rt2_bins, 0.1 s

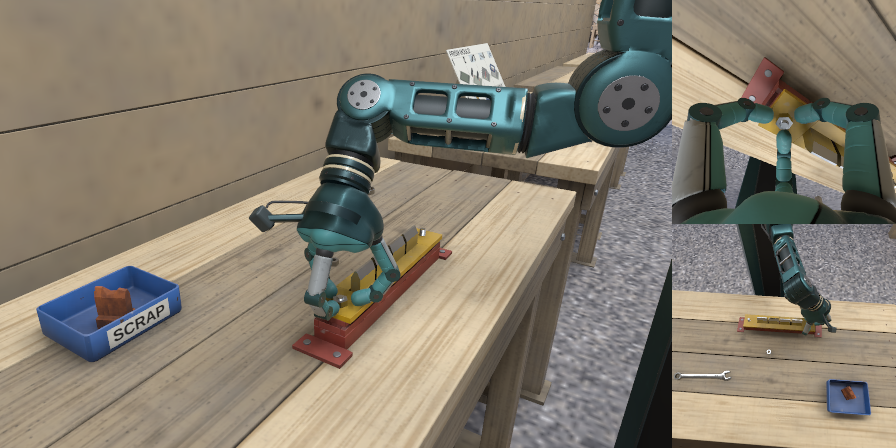R 372 31 46, -1 0 -100, -32 -95 0, 27, tips 0 -22 136, 19 11 136, -19 11 136. Base. Camera 301 563 389, 13 -91 -40, -99 -15 1

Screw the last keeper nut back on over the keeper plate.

0 128 128 132 128 128 128 207 128 127 128 128 128 128 128 128 128 128 128 128
